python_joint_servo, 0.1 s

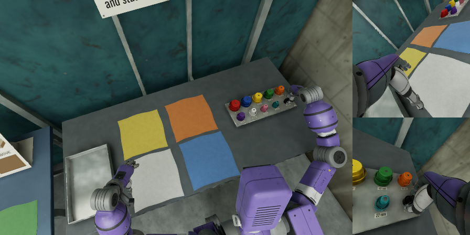R joints 152 62 -78 67 -115 87 -147, 654 -501 41, 0 1 -100, 85 -53 0, 20, tips 15 22 124, 15 71 126, 6 43 74, -10 40 66. L joints 154 75 -52 86 99 -110 -6, 479 420 143, 0 0 -100, -91 42 0, 96, tips 15 12 123, 21 -106 124, 4 -106 125, -13 -107 122. Torso joints 110. Base. Camera 258 221 989, 46 -8 -88, -30 -95 -8
right.servo_j([2.648, 1.082, -1.355, 1.177, -2.000, 1.526, -2.567])
right.gripper.move(0.020)
right.move_thumb(0.015, 0.022, 0.124)
right.move_index(0.015, 0.071, 0.126)
right.move_middle(0.006, 0.043, 0.074)
right.move_ring(-0.010, 0.040, 0.066)
left.servo_j([2.687, 1.306, -0.907, 1.493, 1.736, -1.917, -0.112])
left.gripper.move(0.096)
left.move_thumb(0.015, 0.012, 0.123)
left.move_index(0.021, -0.106, 0.124)
left.move_middle(0.004, -0.106, 0.125)
left.move_ring(-0.013, -0.107, 0.122)
torso.move(0.110)
base.move(0.000, 0.000, 0.000)

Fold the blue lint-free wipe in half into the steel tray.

right.servo_j([2.654, 1.079, -1.354, 1.174, -2.001, 1.531, -2.569])
right.move_thumb(0.016, 0.022, 0.124)
right.move_middle(0.006, 0.044, 0.075)
right.move_ring(-0.010, 0.040, 0.065)
